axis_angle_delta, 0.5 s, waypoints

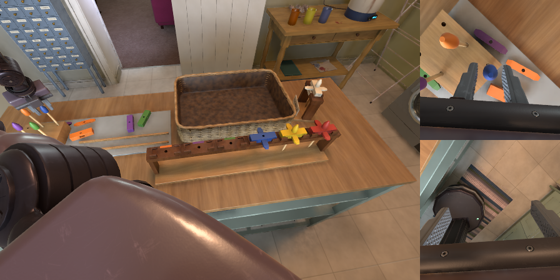R 495 -364 1176, 0 0 -100, 0 -100 0, 110. L 143 869 1031, 1 35 -94, 99 -14 -4, 33. Base. Head 36 54. Camera 113 46 1542, 47 35 -81, 59 -80 0

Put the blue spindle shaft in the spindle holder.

right position: 0.0 0.0 0.0; rotation: 0.99 0.10 0.04 0.1
left position: 0.1 0.1 0.3; rotation: 0.90 -0.23 -0.36 0.2; gripper: 0.0
base: 0.0 0.0 0.0
